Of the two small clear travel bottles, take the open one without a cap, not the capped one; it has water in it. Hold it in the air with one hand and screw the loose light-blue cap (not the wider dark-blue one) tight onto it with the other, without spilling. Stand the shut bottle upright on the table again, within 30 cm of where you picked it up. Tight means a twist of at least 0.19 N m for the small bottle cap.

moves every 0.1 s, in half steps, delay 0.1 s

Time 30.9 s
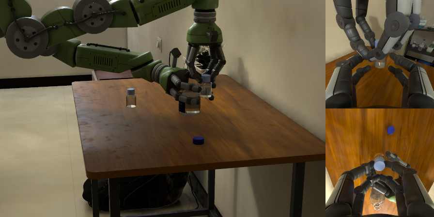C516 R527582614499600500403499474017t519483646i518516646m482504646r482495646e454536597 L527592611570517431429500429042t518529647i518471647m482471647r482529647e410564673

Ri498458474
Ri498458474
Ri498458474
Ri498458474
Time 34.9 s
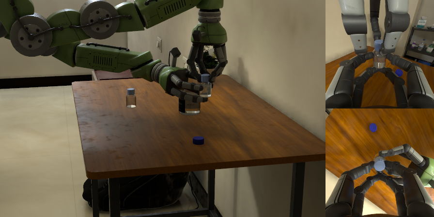C516 R531582613499600500413499549017t518484646i518516646m482504646r482495646e458540597 L527592611570517430429500429024t518520645i518479646m482494646r482503646e410564673

R499498497500518500500i498458474
R498498499i498458474
Ri498458474
Ri497458474
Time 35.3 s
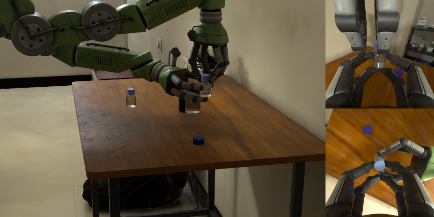C516 R531582613500600501423499563017t518484646i518516646m482504646r482495646e459541597 L527592611570517430429500429024t518520645i518479646m482494646r482503646e410564673

R498498499498510499500i497458474
R499498497498528499500i497458474e504498500
R503498495500540500500i497458474
R503498495500544500500i497458474
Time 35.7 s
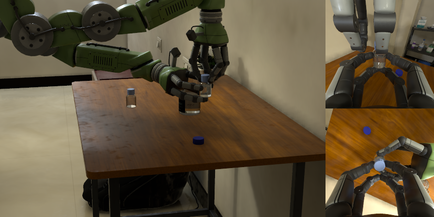C516 R532582613500600500432500573017t518484646i518516646m482504646r482495646e459541597 L527592611570517430429500429024t518520645i518479646m482494646r482503646e410564673

R500498496501536498500i497458474
Ri497458474
Ri497458474
Ri497458474
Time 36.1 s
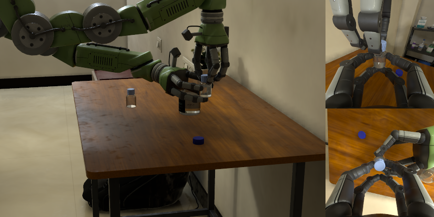C516 R532582612500600501448499586017t518484645i518516646m482504646r482495646e460542597 L527592611570517430429500429024t518520645i518479646m482494646r482503646e410564673

R498498499i497458474
R499498497500510500500i497458474e503492499
R500498496498528499500i497458474e503490499 Le503498499
R499498495498542499500t501529484i497458474
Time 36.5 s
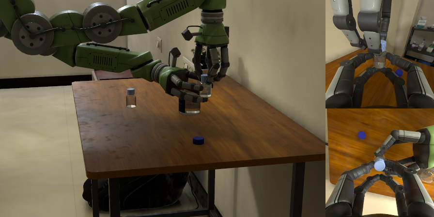C516 R532582612500600501451499587017t518484645i518516646m482504646r482495646e460542596 L527592611570517430429500429024t518520645i518479646m482494646r482503646e410564673

R499500495500544500500i497458474
R499498495500534500500i497458474
Ri497458474
R498498499500504500500i497458474
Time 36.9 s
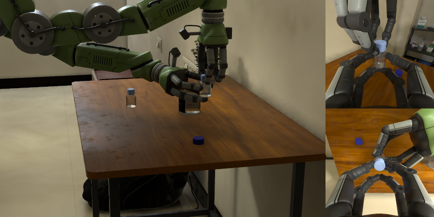C516 R533582610501600501479500598017t519484645i518516646m482504646r482495646e460542596 L527592611570517430429500429024t518520645i518479646m482494646r482503646e410564673

Ri497458474
Ri497458474
R497498498498510499500i497458474
R498498496498528499500i497458474
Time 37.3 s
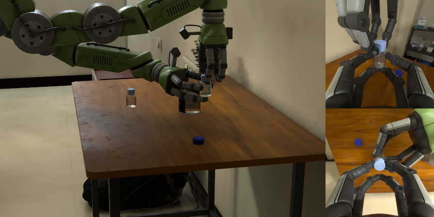C516 R533582610501600501480499598017t519484645i518516646m482504646r482495646e460542596 L527592611570517430429500429024t518520645i518479646m482494646r482503646e410564673

R497498494500540500500t499529484i497458474
R497498494500544500500i497458474
R497498494500534500500i497458474
R498498496500516500500i497458474
